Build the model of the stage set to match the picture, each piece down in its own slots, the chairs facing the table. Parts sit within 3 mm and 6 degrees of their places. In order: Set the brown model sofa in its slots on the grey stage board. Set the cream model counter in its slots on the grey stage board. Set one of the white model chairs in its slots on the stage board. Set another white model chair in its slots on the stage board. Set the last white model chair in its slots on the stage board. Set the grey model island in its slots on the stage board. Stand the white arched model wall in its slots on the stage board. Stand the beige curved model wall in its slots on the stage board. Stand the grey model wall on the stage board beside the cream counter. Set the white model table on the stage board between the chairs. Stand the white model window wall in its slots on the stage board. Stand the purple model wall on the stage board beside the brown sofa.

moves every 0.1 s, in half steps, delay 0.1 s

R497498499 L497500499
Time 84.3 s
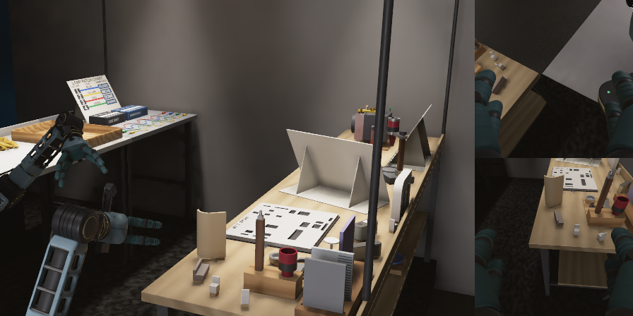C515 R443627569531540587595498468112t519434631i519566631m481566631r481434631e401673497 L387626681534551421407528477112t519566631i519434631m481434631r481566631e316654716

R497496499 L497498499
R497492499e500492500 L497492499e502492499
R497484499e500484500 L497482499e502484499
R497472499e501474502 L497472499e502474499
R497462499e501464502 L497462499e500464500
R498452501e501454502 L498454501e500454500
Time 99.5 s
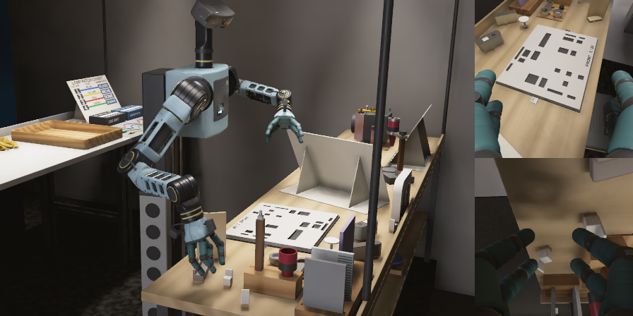C515 R487674627536592484541500591036t519473631i519526631m481526631r481474631e425627700 L549629829495553415400500506112t519566631i519434631m481434631r481566631e484586909

R523476542500488500500
R535486556500484500500
R541506555500484500500
R539520542500486500500
R530520525
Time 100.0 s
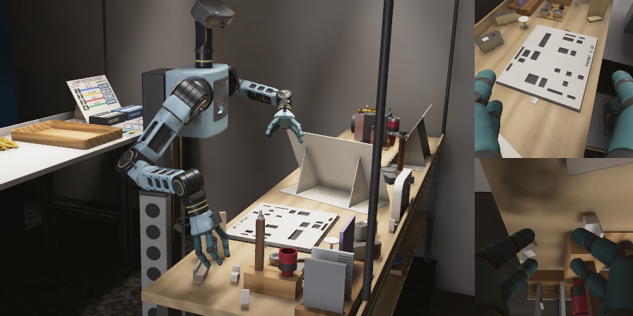C515 R491672634537592486535501594036t519473631i519526631m481526631r481474631e424627702 L549629829495553415400500506112t519566631i519434631m481434631r481566631e484586909

R516514512
hold
hold
hold
R496492502505510502500t500494500i500506500m500506500r500494500
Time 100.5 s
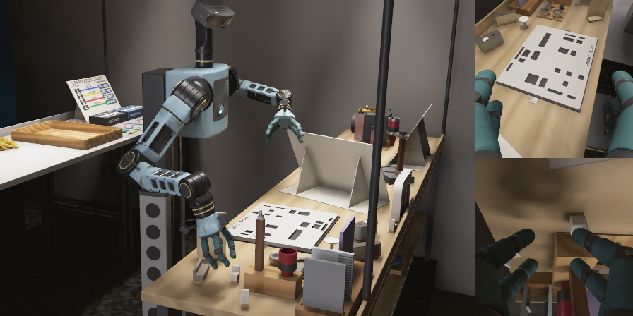C515 R495674637537592487531500595036t519473631i519526631m481526631r481474631e425628702 L549629829495553415400500506112t519566631i519434631m481434631r481566631e484586909

R493486504511522503500
R487476509519540506500e513508502
R481472515525554509500
R474472523529566511500
R470476528530572513500
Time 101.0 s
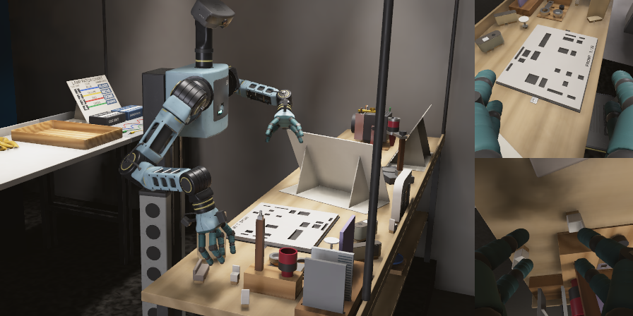C515 R492671639532594489550493586048t519468631i519532631m481532631r481468631e426629703 L549629829495553415400500506112t519566631i519434631m481434631r481566631e484586909

R465484533528576514500
R464488534527578515500
R462496535525580516500e494500510
R462500535523580517500e477484499
R465508535521580518500e467474493
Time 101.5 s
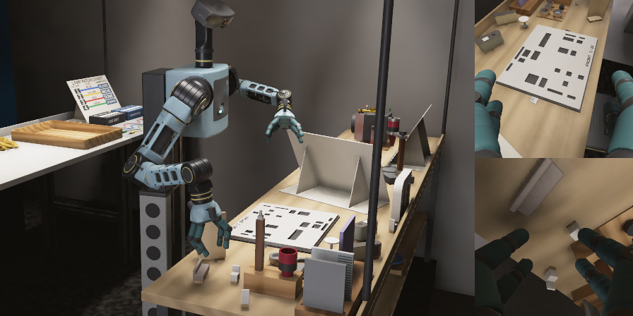C515 R486668645519598493586487549048t519468631i519532631m481532631r481468631e428631706 L549629829495553415400500506112t519566631i519434631m481434631r481566631e484586909

R465514533519580517500e468474492
R469522531517578518500e475476491
R475530525514576517500e484486493
R483530519510564515500
R490528510507552512500
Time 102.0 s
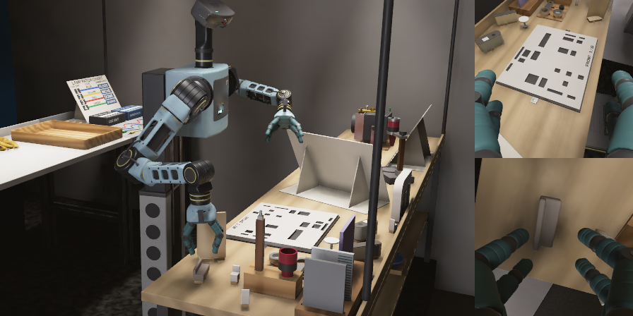C515 R480672651505600498600495499048t519468631i519532631m481532631r481468631e422627704 L549629829495553415400500506112t519566631i519434631m481434631r481566631e484586909

R494518506505534509500 L500500500
hold
R498504501
hold
hold
